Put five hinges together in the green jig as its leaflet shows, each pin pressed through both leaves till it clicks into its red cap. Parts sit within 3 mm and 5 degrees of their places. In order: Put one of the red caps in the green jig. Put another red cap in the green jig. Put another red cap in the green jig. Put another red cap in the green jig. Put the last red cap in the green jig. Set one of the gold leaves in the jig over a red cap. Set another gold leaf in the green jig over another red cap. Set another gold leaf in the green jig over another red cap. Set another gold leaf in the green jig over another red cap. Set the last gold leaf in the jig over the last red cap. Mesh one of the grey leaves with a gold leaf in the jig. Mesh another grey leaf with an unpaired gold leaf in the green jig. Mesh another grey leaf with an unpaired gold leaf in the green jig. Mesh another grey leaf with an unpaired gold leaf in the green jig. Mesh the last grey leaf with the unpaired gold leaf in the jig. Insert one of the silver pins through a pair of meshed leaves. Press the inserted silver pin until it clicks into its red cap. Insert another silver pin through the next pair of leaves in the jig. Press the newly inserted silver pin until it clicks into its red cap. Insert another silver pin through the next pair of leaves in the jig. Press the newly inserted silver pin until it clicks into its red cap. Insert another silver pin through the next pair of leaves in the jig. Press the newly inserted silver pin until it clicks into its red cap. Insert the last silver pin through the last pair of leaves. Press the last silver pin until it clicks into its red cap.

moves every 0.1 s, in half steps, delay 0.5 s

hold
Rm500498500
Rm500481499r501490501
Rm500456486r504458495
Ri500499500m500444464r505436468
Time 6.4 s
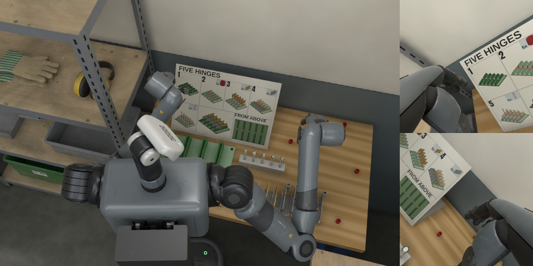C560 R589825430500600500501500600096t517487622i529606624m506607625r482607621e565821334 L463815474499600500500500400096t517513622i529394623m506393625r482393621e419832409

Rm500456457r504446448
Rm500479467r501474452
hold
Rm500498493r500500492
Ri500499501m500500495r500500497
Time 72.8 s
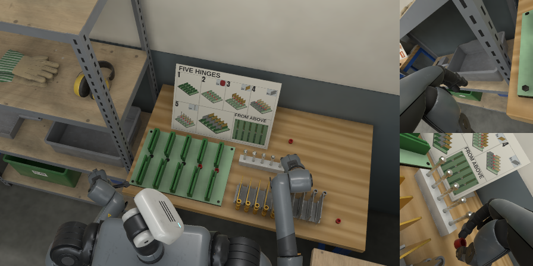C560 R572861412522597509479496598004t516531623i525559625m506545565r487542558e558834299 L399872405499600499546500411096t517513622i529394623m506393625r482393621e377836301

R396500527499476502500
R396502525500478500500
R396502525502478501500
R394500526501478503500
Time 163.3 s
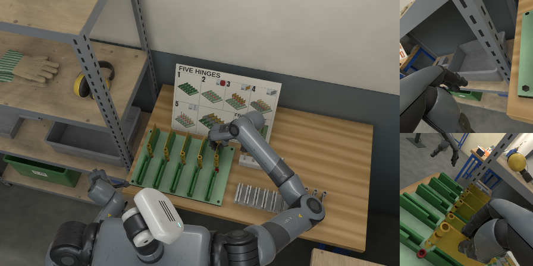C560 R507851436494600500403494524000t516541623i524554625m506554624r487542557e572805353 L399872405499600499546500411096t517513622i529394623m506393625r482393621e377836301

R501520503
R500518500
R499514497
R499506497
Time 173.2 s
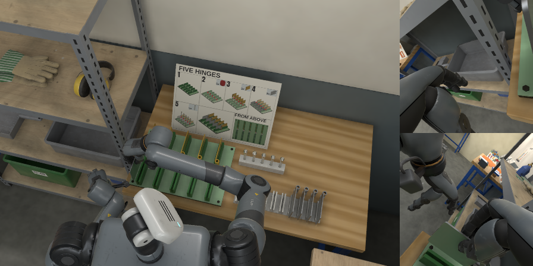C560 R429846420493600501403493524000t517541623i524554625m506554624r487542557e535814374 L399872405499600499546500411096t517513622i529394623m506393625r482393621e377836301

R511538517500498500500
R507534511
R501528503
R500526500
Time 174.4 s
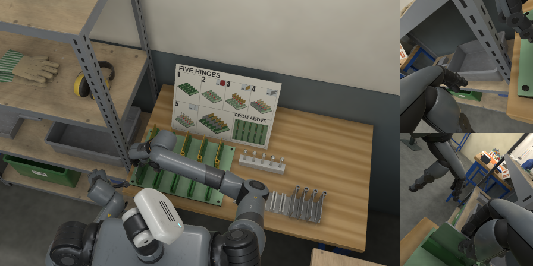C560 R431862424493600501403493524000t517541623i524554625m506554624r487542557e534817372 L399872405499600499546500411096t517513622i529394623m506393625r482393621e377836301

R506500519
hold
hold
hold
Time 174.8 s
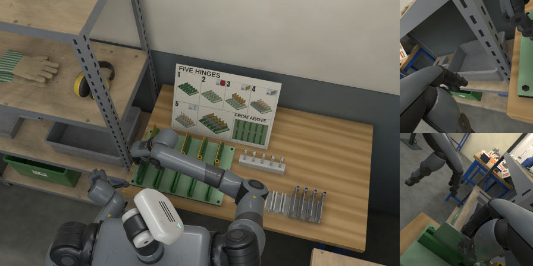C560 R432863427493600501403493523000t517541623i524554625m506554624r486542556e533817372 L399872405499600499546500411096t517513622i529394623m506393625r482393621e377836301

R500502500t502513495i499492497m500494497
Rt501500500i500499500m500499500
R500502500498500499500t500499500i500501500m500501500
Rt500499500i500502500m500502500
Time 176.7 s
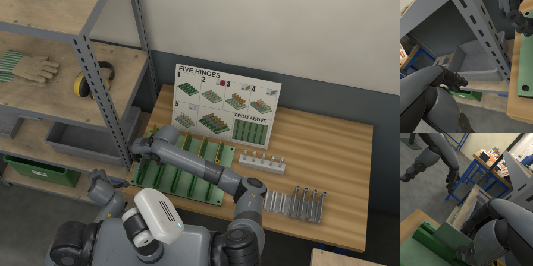C560 R433863430493600500403493524014t517532623i525562625m506562624r487541566e532816373 L399872405499600499546500411096t517513622i529394623m506393625r482393621e377836301

R567476481
R587486473
R597488470499502497500
R597492468
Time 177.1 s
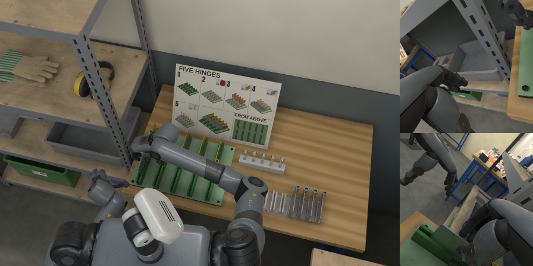C560 R434859430493600500403493524014t517532623i525562625m506562624r487541567e533815374 L399872405499600499546500411096t517513622i529394623m506393625r482393621e377836301

R597498468
R599500469
R599500469499500497500
R602500468e569468441
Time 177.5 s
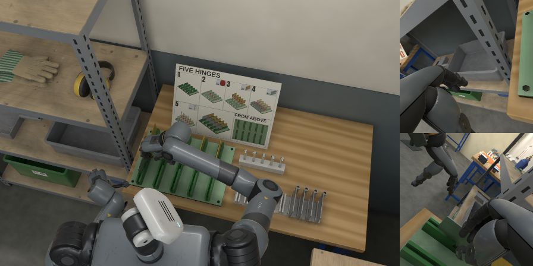C560 R447853426493600501403493524014t517532623i525562625m506562624r487541567e546814369 L399872405499600499546500411096t517513622i529394623m506393625r482393621e377836301

R602502468
R599502469
R599504469498500499500
R599504469497500497500
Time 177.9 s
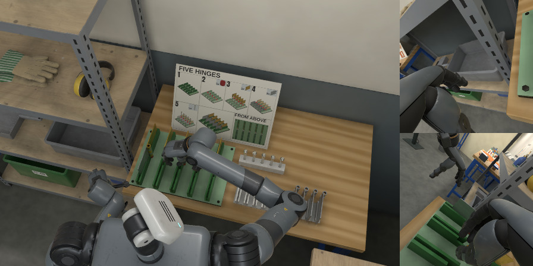C560 R469852420494600501403494525014t517532623i525562625m506562624r487541567e563813358 L399872405499600499546500411096t517513622i529394623m506393625r482393621e377836301

R599504471
R599504471
R599506471498502499500
R601506470499502497500
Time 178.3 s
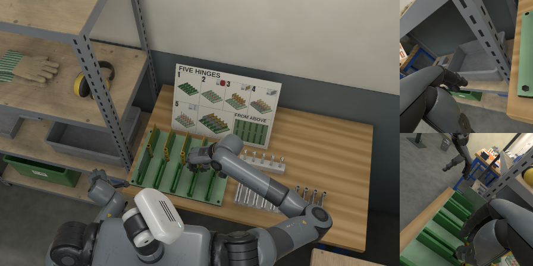C560 R491852413495600501403495525014t517532623i525562625m506562624r487541567e578805343 L399872405499600499546500411096t517513622i529394623m506393625r482393621e377836301

R599506469
R599508471
R599508471
R599508471
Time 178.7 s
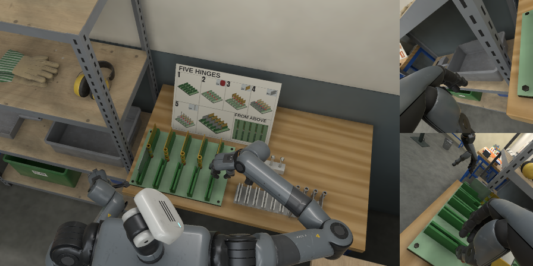C560 R513853406496600501403496525014t517532623i525562625m506562624r487541567e587795328 L399872405499600499546500411096t517513622i529394623m506393625r482393621e377836301

R599508471499500497500
R597508470e501460481
R597508470
R592508473499502497500
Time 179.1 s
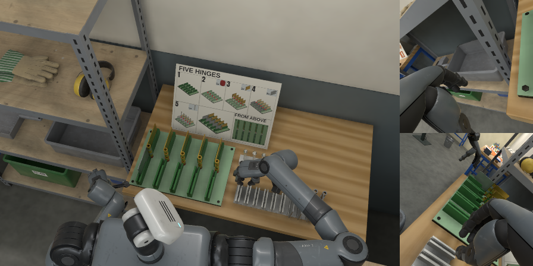C560 R535854399497600501404497526014t517532623i525562625m506562624r487541567e590783316 L399872405499600499546500411096t517513622i529394623m506393625r482393621e377836301

R580506475
R558504481
R536502490
R515502495
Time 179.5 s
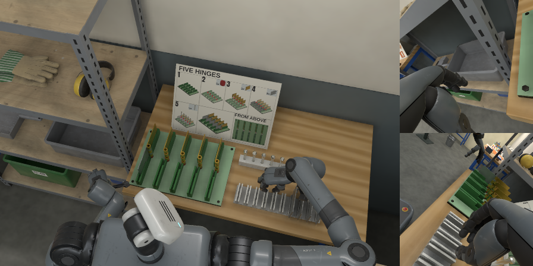C560 R557856393498600501404498526014t517532623i525562625m506562624r487541567e591774309 L399872405499600499546500411096t517513622i529394623m506393625r482393621e377836301

R504500500
hold
hold
R503510499
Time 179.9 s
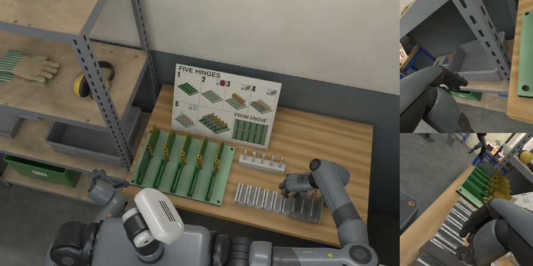C560 R574858387499600501404498527014t517532623i525562625m506562624r487541567e591770306 L399872405499600499546500411096t517513622i529394623m506393625r482393621e377836301

R504520500
R503528499
R503534499498500499500
R503530499
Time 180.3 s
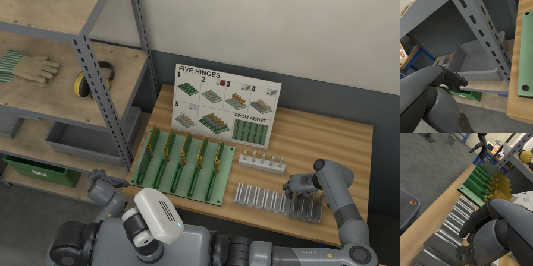C560 R577858387499600500404499527014t517532623i525562625m506562624r487541567e591770306 L399872405499600499546500411096t517513622i529394623m506393625r482393621e377836301

R500522500
R498512499
hold
hold
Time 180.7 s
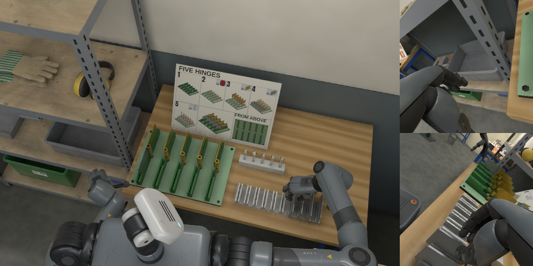C560 R577863387499600500404499527014t517532623i525562625m506562624r487541567e591774306 L399872405499600499546500411096t517513622i529394623m506393625r482393621e377836301

Rt500501500i500496499m500498500
Rt500504500i499494499m500496500
Ri499494500
Rm500495500
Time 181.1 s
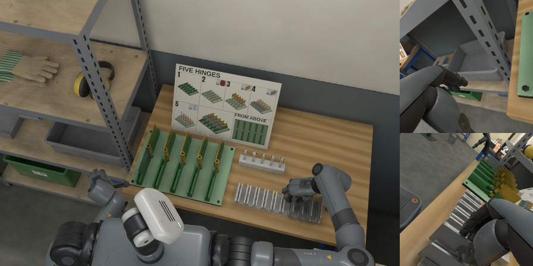C560 R577867387499600499404499527014t517532623i525562625m506562624r487541567e591779307 L399872405499600499546500411096t517513622i529394623m506393625r482393621e377836301

R500500500t500503500i500496500m500495500
Rt500503500i499495499
Rt500503500i500499499
Rt500503500m500501500
Rt500504499i500497499m500497499
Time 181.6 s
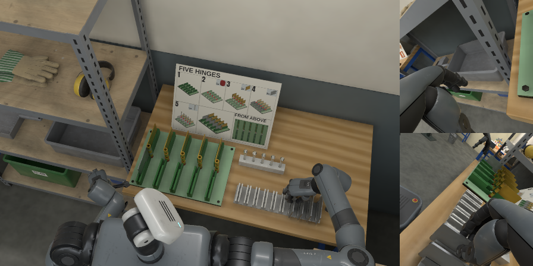C560 R577867387499600499404499527007t517535623i524557624m506559624r487541567e591779307 L399872405499600499546500411096t517513622i529394623m506393625r482393621e377836301

Rt501514495i499491497m500492496r500500497
Rt503523490i499486495m500487493
Rt503525488i499485493m500486492r500500497
Ri499485494r500500497
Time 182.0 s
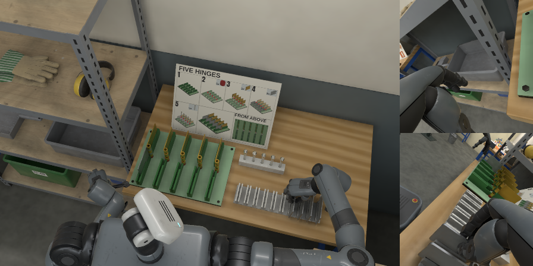C560 R577867387499600499404499527001t517537623i524555625m506555625r487541567e591779307 L399872405499600499546500411096t517513622i529394623m506393625r482393621e377836301

Rm500487493r500500497
Rr500500497
Rt504524489r500500497
hold
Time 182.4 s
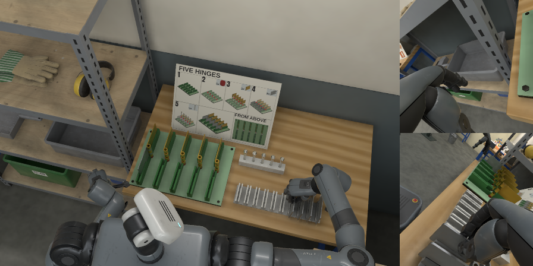C560 R577867387499600499404499527000t517540623i524554624m506554624r487541565e591779307 L399872405499600499546500411096t517513622i529394623m506393625r482393621e377836301

R502498501r500501497
R502488501
R500476500e502472501
R491462501r500501498
R477458504
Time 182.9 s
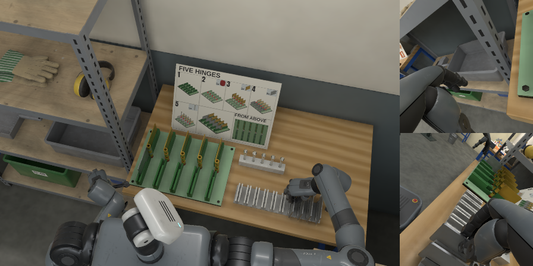C560 R577867387499600499404499527000t517540623i524554625m506554624r487541561e591779307 L399872405499600499546500411096t517513622i529394623m506393625r482393621e377836301

R452464509
R423474516501500503500
R404480522
R395480522
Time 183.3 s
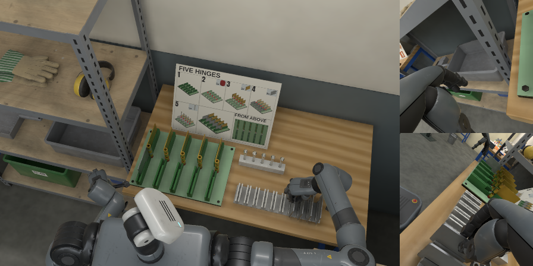C560 R577865387499600499404499527000t517540623i524554625m506554624r487542558e591776307 L399872405499600499546500411096t517513622i529394623m506393625r482393621e377836301

R395478522499498502500e502514522
R395476522501498503500
R395478522
R395480522
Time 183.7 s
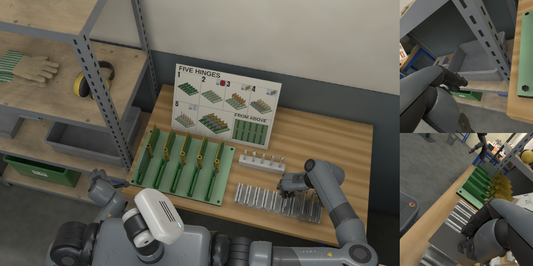C560 R567857389499600500404499527000t517540623i524554625m506554624r486542556e591770307 L399872405499600499546500411096t517513622i529394623m506393625r482393621e377836301

R395480524501500503500
R395482522
R393486522501500503500
R393488524
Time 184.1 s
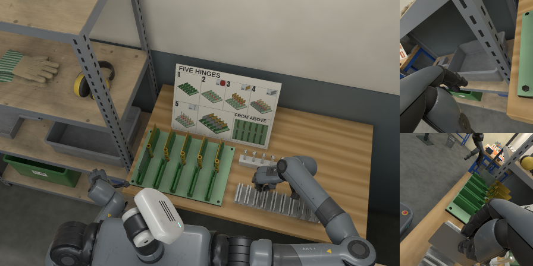C560 R544853394498600499404498526000t517540623i524554625m506554624r486542556e591774311 L399872405499600499546500411096t517513622i529394623m506393625r482393621e377836301

R393488524501500503500
R393490524
R393494522501498503500
R395498522
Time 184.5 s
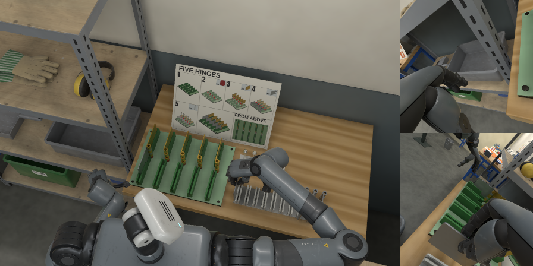C560 R521849399497600499403497526000t517540623i524554625m506554624r486542556e590785320 L399872405499600499546500411096t517513622i529394623m506393625r482393621e377836301

R395500524503500503500
R393498524
R393498524
R395500524501500503500
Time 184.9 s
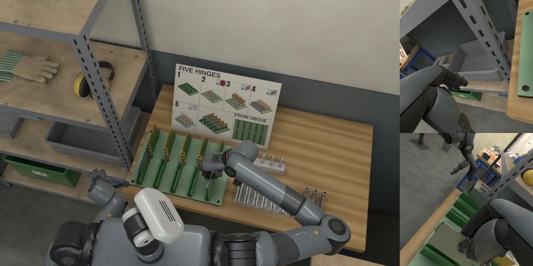C560 R497847404496600499403496526000t517540623i524554625m506554624r486542556e584799335 L399872405499600499546500411096t517513622i529394623m506393625r482393621e377836301

R400500522
R411498520
R437498515501500503500t505524489i499484493m500488494
R462500509
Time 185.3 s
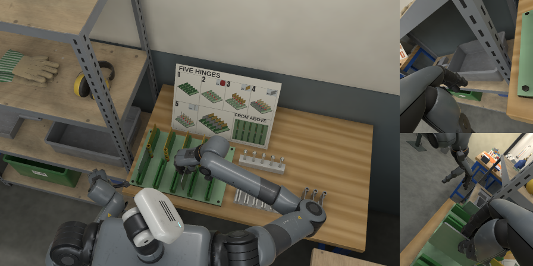C560 R474846409494600500403494525000t517540623i524554625m506554624r486542556e571809352 L399872405499600499546500411096t517513622i529394623m506393625r482393621e377836301

R486500503
hold
hold
hold
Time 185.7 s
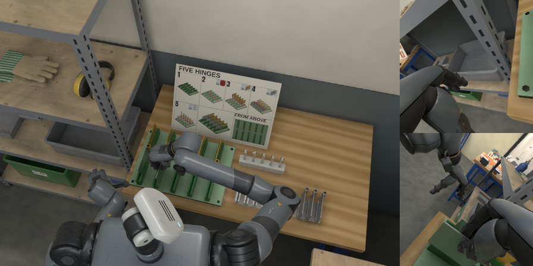C560 R451846414494600500403494524000t517540623i524554625m506554624r486542556e554813365 L399872405499600499546500411096t517513622i529394623m506393625r482393621e377836301

R503508508502498501500
R506520513500496500500
R509532516499496502500
R509536516499496502500
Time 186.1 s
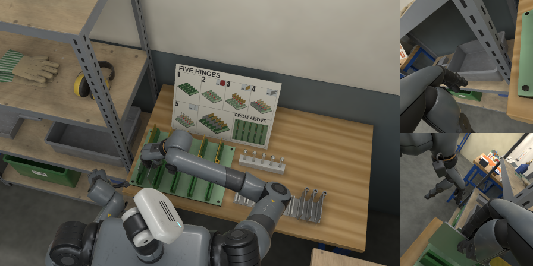C560 R446846415493600500403493524000t517540623i524554625m506553624r486542556e550813367 L399872405499600499546500411096t517513622i529394623m506393625r482393621e377836301

R507532509
R503526503
R500524500
R499526502
